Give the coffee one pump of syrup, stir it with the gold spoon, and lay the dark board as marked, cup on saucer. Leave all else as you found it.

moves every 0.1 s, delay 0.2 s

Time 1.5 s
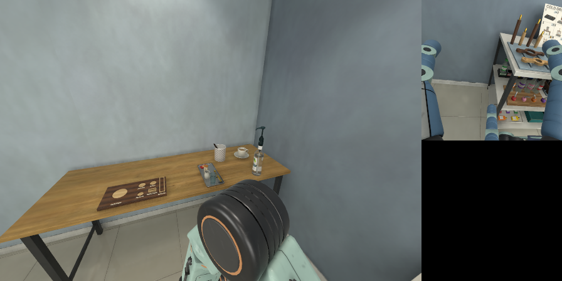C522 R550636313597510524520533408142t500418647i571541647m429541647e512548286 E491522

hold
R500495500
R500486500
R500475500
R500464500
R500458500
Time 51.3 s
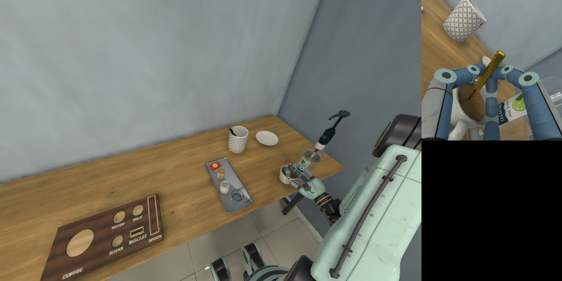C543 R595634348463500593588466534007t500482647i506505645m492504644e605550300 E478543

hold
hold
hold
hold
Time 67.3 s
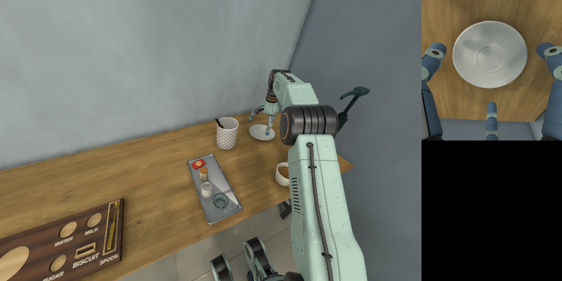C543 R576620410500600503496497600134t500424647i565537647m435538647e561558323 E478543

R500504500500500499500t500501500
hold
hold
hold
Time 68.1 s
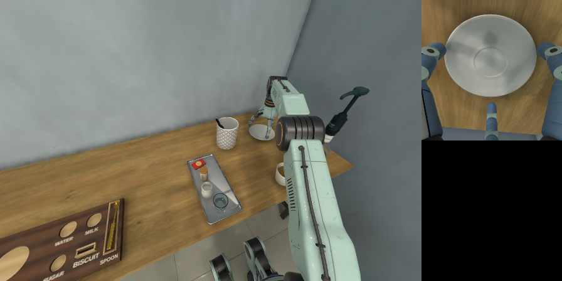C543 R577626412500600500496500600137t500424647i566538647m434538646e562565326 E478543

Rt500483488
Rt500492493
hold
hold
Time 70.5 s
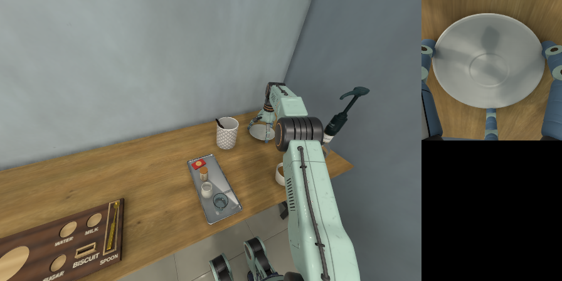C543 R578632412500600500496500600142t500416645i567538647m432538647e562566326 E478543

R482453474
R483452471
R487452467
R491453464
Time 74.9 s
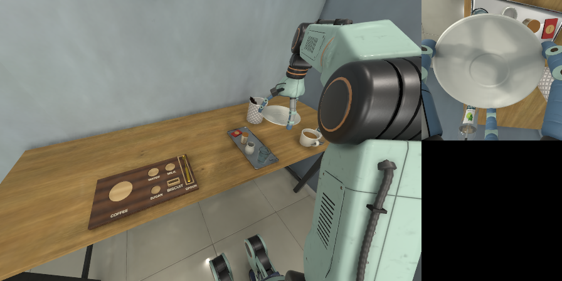C543 R572579373500600500496500600142t500416645i567538647m432538647e553522288 E478543

hold
hold
hold
R492501497
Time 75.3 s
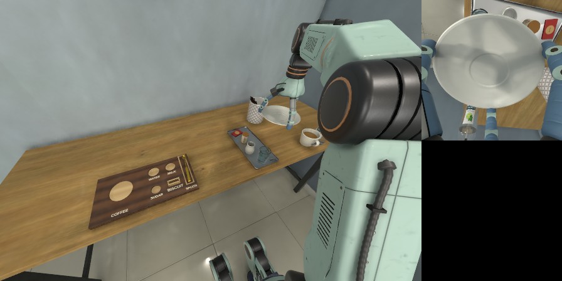C543 R572579373500600500496500600142t500416645i567538647m432538647e552522288 E478543

R481503494
R469505491
R459508488
R452509486500501500500
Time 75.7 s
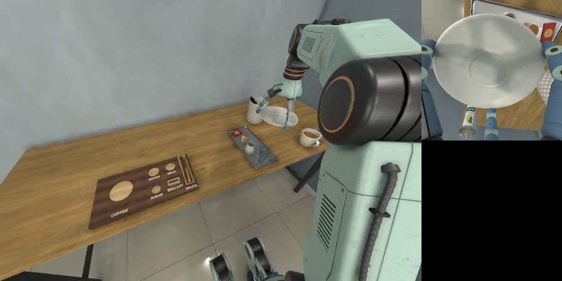C543 R568579372500600500496500600142t500416645i567538647m432538647e551521287 E478543

R448510484
R446510483
R446510483
R445511484500501501500
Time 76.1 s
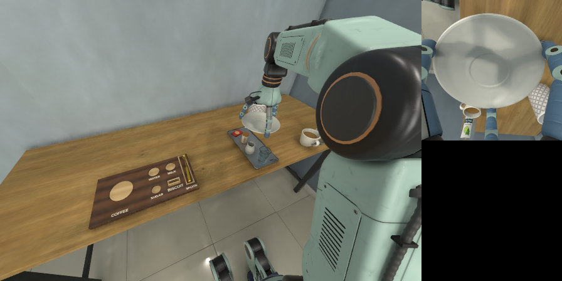C543 R548584366501600500497500600142t500416645i567538647m432538647e545517279 E478543

R446511484
R447510484
R446511483t500510504i484494504m516494504
R446512483
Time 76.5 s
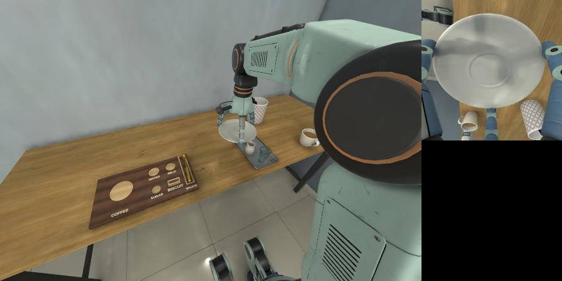C543 R525588359501600500498500600142t500416645i567538647m432538647e542516274 E478543

R446512483
R447512484500501501500
R448512484
R447513483
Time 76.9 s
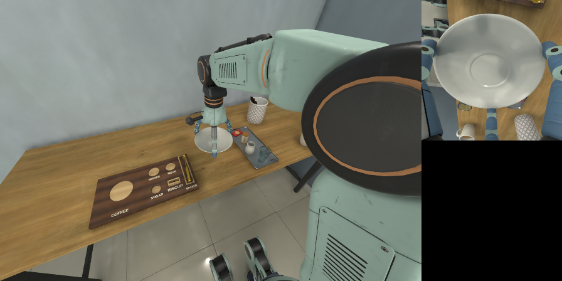C543 R501594351501600501498499600142t500417645i567539647m432539647e538516274 E478543

R446513483
R448513483500501501500
R447514483
R447514483
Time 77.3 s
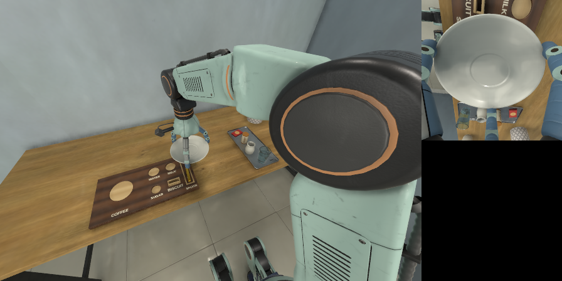C543 R478599344501600501499499600142t500417645i567539647m432539647e531519278 E478543

R449515483500501501500
R449516482
R448517481
R451518482
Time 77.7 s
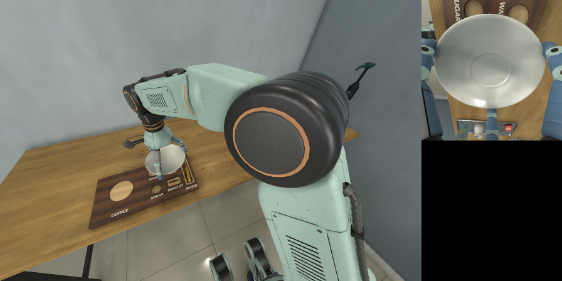C543 R456606337501600501500499600142t500417645i567539647m432539647e519525281 E478543

R450520482500501501500
R451520482
R452520482500501501500
R456519483
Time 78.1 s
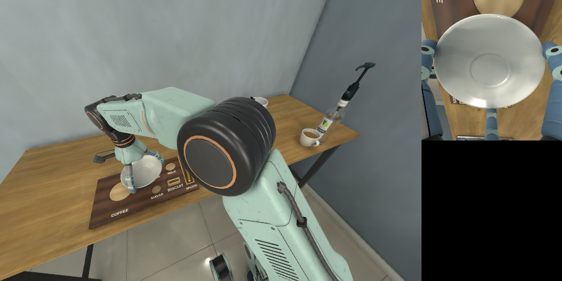C543 R433614329501600501501499600142t500417645i567539647m432539647e505534283 E478543

R463518486
R476518491
R489516496
R497509499
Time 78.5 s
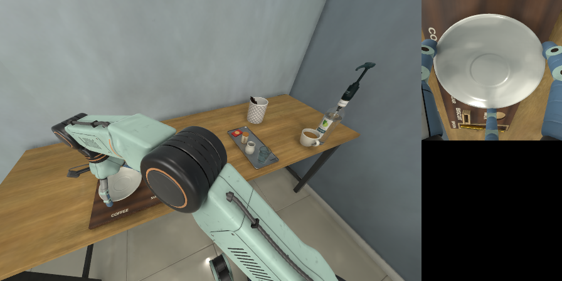C543 R414622322501600501502499600142t500417645i567539647m432539647e490547283 E478543

R499503500500501500500
hold
hold
R501501500
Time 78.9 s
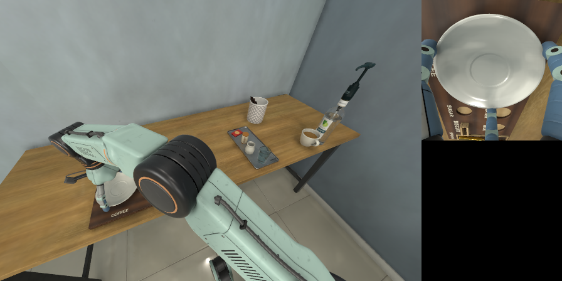C543 R411627320501600501503499600142t500417645i567539647m432539647e488550283 E478543

R502503499499500501500
R501504499
R501503500
R500504500
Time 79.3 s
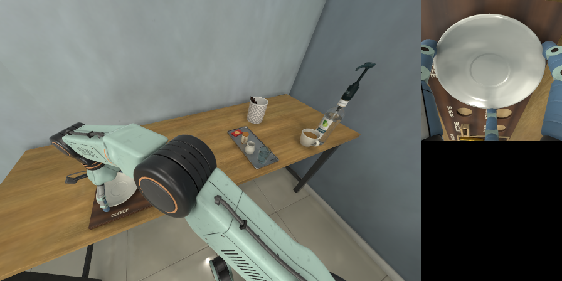C543 R411628320500600501503499600142t500417645i567539647m432539647e488550283 E478543

R500503500
R500502500
hold
hold
